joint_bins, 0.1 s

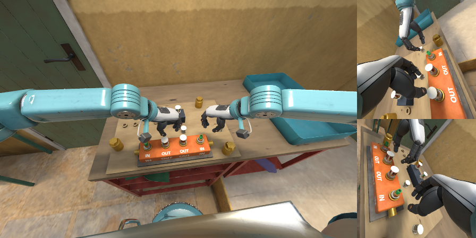R joints 92 66 -96 134 58 -51 38, 423 -179 130, 0 0 -100, 77 64 0, 23, tips 15 28 124, 23 66 125, 6 66 126. L joints 94 30 -95 117 64 -53 32, 423 -11 139, 0 1 -100, -45 89 1, 37, tips 15 -21 124, 24 -72 126, 6 -73 126. Torso joints 267. Base. Head -8 51. Camera 159 -10 536, 62 -8 -78, -13 -99 0

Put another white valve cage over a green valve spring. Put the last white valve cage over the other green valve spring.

127 129 130 126 123 122 139 61 128 128 128 128 128 128 128 128 128 128 122 128 114 144 134 101 99 128 128 128 128 128 128 128 128 128 128 128 128 128 128 128
